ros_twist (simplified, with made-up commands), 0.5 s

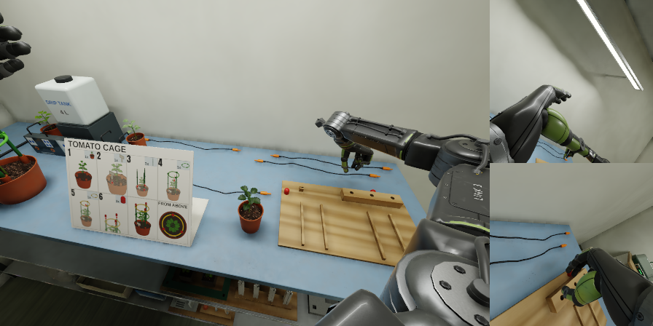R 377 -658 937, -19 -1 -98, -15 -99 4, 26, tips 15 26 124, 24 68 125, 7 68 125, -10 41 66, -21 39 60. L 400 74 1380, -33 -94 7, -90 29 -34, 96, tips 15 12 123, 21 -106 124, 4 -106 125, -13 -107 122, -28 -104 102. Base. Head -30 40. Camera 96 -45 1422, 66 -38 -64, -50 -87 0

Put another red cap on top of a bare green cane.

right_twist: {linear: {x: -0.113, y: -0.124, z: -0.077}, angular: {x: -0.04, y: 0.06, z: -0.51}}
right_gripper: {position: 0.027}
right_thumb: {thumb_x: 0.000, thumb_y: 0.000, thumb_z: 0.000}
right_index: {index_x: 0.000, index_y: 0.000, index_z: 0.000}
right_middle: {middle_x: 0.000, middle_y: 0.000, middle_z: 0.000}
right_ring: {ring_x: 0.000, ring_y: 0.000, ring_z: 0.000}
right_little: {little_x: 0.000, little_y: 0.000, little_z: 0.000}
left_twist: {linear: {x: 0.000, y: 0.000, z: 0.000}, angular: {x: 0.00, y: 0.00, z: 0.00}}
left_gripper: {position: 0.096}
left_thumb: {thumb_x: 0.000, thumb_y: 0.000, thumb_z: 0.000}
left_index: {index_x: 0.000, index_y: 0.000, index_z: 0.000}
left_middle: {middle_x: 0.000, middle_y: 0.000, middle_z: 0.000}
left_ring: {ring_x: 0.000, ring_y: 0.000, ring_z: 0.000}
left_little: {little_x: 0.000, little_y: 0.000, little_z: 0.000}
cmd_vel: {linear: {x: 0.000, y: 0.000}, angular: {z: 0.000}}
head: {pan: 0.00, tilt: 0.00}
